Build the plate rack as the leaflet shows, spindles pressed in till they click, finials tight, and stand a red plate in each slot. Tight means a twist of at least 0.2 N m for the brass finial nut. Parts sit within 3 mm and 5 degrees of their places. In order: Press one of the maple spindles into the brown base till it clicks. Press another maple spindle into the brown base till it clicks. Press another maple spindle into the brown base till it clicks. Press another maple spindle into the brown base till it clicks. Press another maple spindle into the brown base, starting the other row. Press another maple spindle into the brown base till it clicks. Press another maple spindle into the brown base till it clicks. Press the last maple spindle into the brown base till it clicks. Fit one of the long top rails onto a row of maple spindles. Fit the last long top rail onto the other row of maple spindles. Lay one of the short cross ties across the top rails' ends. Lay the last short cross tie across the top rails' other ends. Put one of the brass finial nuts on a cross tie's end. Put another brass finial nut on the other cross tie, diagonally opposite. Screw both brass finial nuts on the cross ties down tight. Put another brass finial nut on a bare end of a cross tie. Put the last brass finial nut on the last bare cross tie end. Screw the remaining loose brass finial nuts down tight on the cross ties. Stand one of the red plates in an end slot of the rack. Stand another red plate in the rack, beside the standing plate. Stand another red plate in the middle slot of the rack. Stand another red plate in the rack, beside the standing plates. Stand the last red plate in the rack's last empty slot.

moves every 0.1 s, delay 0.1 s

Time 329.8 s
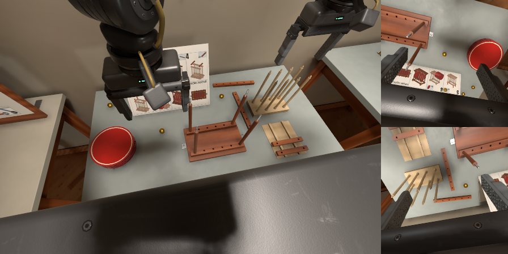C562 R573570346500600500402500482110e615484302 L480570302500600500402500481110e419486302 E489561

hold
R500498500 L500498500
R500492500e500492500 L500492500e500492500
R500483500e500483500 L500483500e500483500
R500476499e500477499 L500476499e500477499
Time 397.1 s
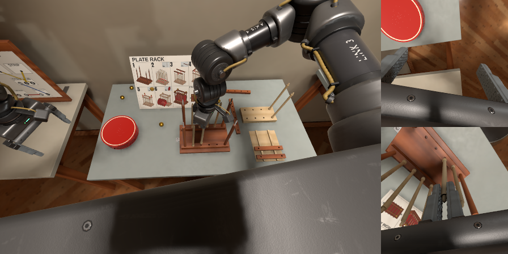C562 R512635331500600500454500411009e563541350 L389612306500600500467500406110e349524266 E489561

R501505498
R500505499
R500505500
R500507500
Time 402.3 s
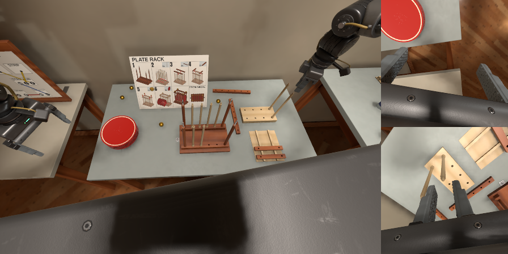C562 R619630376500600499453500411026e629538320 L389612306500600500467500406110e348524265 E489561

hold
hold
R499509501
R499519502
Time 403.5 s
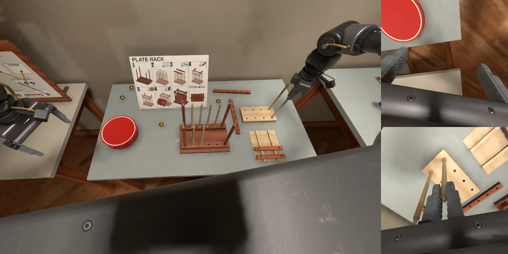C562 R619646376500600500453500412009e627546323 L389612306500600500467500406110e348524266 E489561

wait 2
R500489500
R500476500
R498464499
R492460496
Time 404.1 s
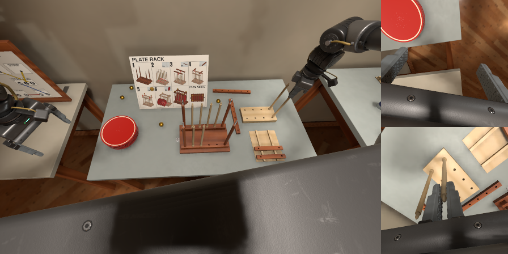C562 R619642376500600500453500412009e628544322 L389612306500600500467500406110e348524265 E489561

R478469490
R464484483
R453495479
R448499478e496497504
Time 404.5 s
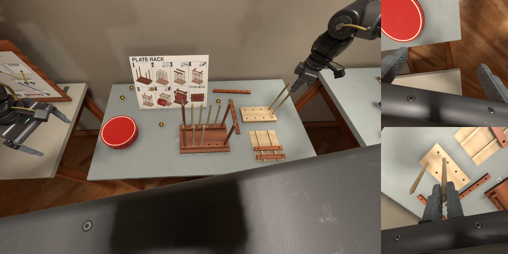C562 R611630373500600501453501412009e631539319 L389612306500600500467500406110e348524266 E489561

R445500476e492496508
R446500476e489497511
R446500476e484498515
R446500476
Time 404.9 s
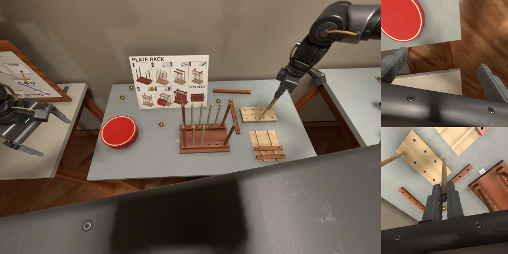C562 R590629363500600501453501412009e628537322 L389612306500600500467500406110e348524266 E489561

R445500476
R446500477
R446501476
R447500476e460497525
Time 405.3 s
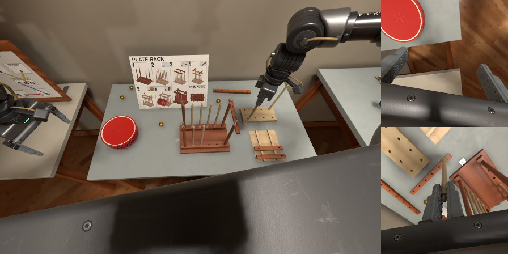C562 R568629354500600501453501412009e618537330 L389612306500600500467500406110e348524265 E489561

R446500476
R446499475
R447500474
R450500474
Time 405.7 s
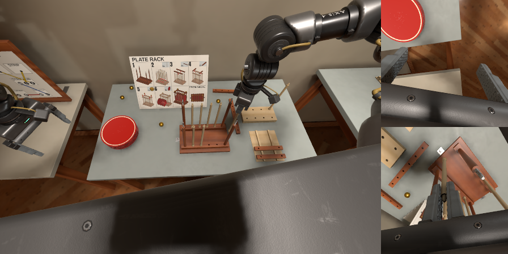C562 R546629344500600501453501412009e601536341 L389612306500600500467500406110e348524266 E489561

R452502473e444498516
R457505475e444491512
R471511483e458496507
R486515492
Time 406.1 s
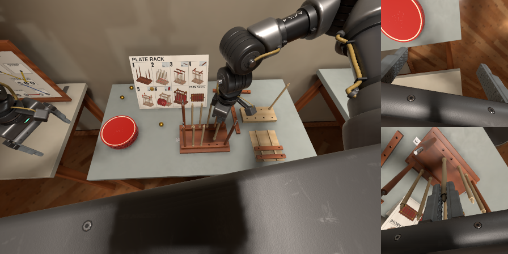C562 R526630333500600501453501412009e578535347 L389612306500600500467500406110e348524265 E489561

R496512497
hold
hold
hold
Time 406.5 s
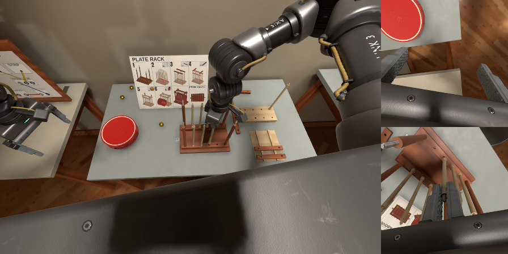C562 R522635331500600500453500412009e573537348 L389612306500600500467500406110e348524265 E489561

hold
hold
R501503501
R502507501
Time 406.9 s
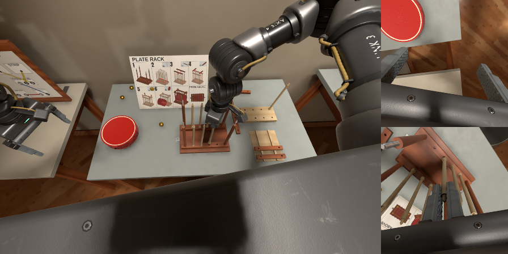C562 R522634331500600500453500412009e573537349 L389612306500600500467500406110e349524266 E489561

R501511501
R500512500
R500512500
R500512500
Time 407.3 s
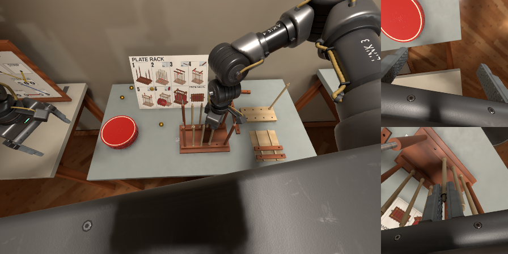C562 R522638331500600500453500412009e573541349 L389612306500600500467500406110e348524265 E489561

R500513499
R500511499
R500508500
hold
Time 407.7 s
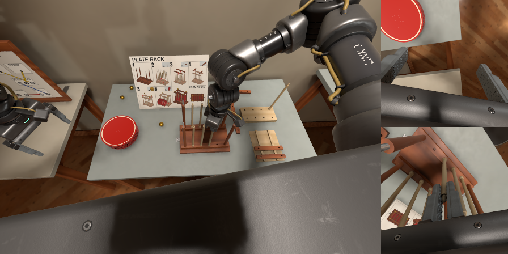C562 R522642331500600501453500412009e573544349 L389612307500600500467500406110e349524266 E489561

R500502501
R500496501
R500495501
hold
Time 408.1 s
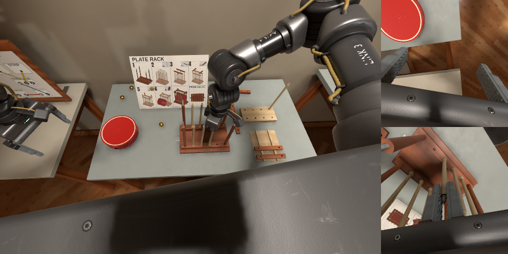C562 R523642331500600500453500412009e573544349 L389612306500600500467500406110e349524265 E489561

R500495500
hold
hold
R500495500500500500517
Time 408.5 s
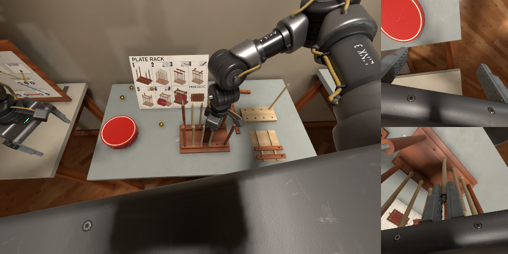C562 R523642331499600500453500412009e573544349 L389612306500600500467500406110e349524265 E489561

hold
hold
hold
R500500500
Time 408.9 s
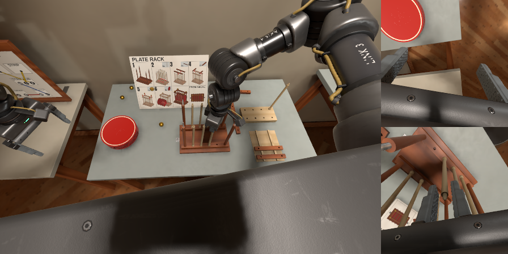C562 R522641331499600500453500412026e573543349 L389612306500600500467500406110e349524265 E489561

hold
R500495500
R500484500
R503470501500500499500
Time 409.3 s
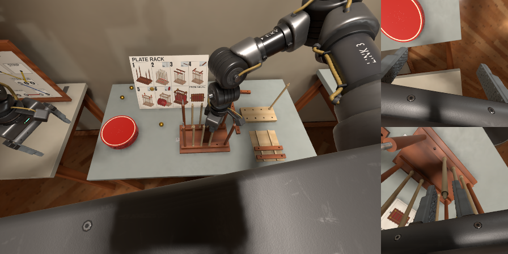C562 R522640331499600500453500412026e573543349 L389612306500600500467500406110e349524265 E489561

R508460504e510463494
R519461511
R533471520
R541483525
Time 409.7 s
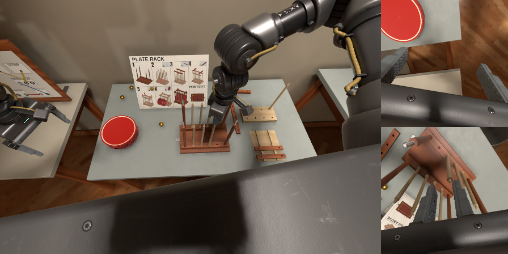C562 R526626334500600501453501412026e579530347 L389612306500600500467500406110e349524266 E489561

R541491525
R535496522
R527498517
R527500517
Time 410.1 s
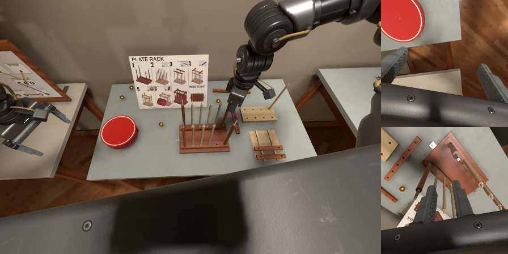C562 R541621343500600500453500412026e596527340 L389612306500600500467500406110e348524265 E489561

R535502522e529500486
R544504527
R549505530
R549506530
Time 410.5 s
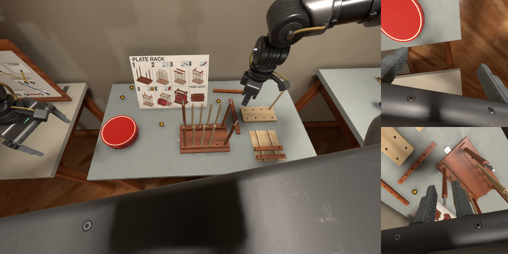C562 R556621352500600500453500412026e609528335 L389612306500600500467500406110e349524266 E489561

R548506530
R547506530
R547506530e514503490
R547506530e508502494
